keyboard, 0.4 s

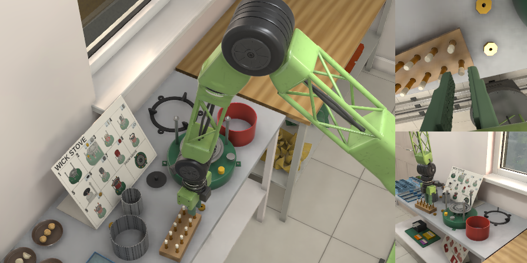R -3 1384 905, 0 100 0, 51 0 86, 20. Base. Camera 1445, 0 75 66, 100 0 0

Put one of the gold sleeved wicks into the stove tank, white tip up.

> f4
